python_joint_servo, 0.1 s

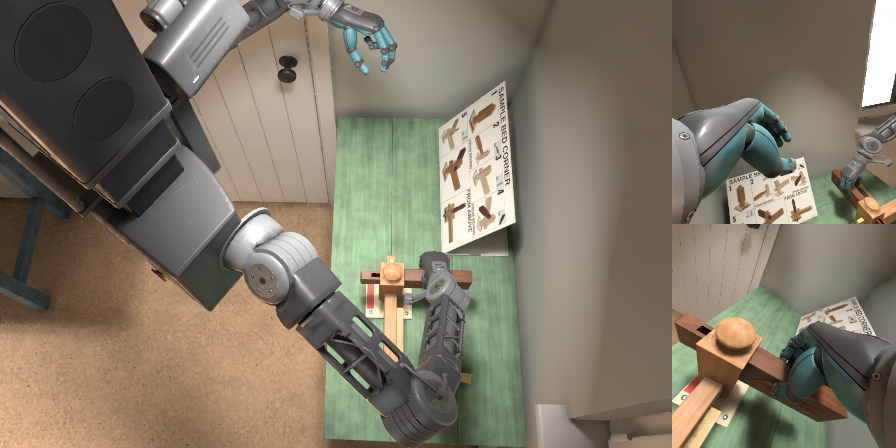R joints -41 75 -5 107 96 -19 -43, 329 -397 970, -3 6 -100, 81 59 1, 27, tips 15 25 124, 23 66 125, 6 67 125, -10 43 56. L joints 51 15 -37 93 86 -67 0, 516 -86 1380, -29 -58 -76, -52 76 -39, 27, tips 15 -26 124, 24 -67 125, 6 -68 125, -10 -40 66. Torso joints 607. Base. Camera -115 -539 2442, 26 26 -93, 62 -78 -4
right.servo_j([-0.712, 1.309, -0.087, 1.870, 1.671, -0.325, -0.752])
right.gripper.move(0.027)
right.move_thumb(0.015, 0.025, 0.124)
right.move_index(0.023, 0.066, 0.125)
right.move_middle(0.006, 0.067, 0.125)
right.move_ring(-0.010, 0.043, 0.056)
left.servo_j([0.896, 0.259, -0.646, 1.628, 1.493, -1.176, -0.005])
left.gripper.move(0.027)
left.move_thumb(0.015, -0.026, 0.124)
left.move_index(0.024, -0.067, 0.125)
left.move_middle(0.006, -0.068, 0.125)
left.move_ring(-0.010, -0.040, 0.066)
torso.move(0.607)
base.move(0.000, 0.000, 0.000)

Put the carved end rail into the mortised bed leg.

right.servo_j([-0.713, 1.309, -0.086, 1.871, 1.673, -0.326, -0.752])
right.gripper.move(0.031)
right.move_thumb(0.015, 0.022, 0.124)
right.move_index(0.024, 0.069, 0.125)
right.move_middle(0.006, 0.069, 0.125)
left.gripper.move(0.026)
left.move_index(0.024, -0.068, 0.126)
left.move_middle(0.006, -0.067, 0.125)
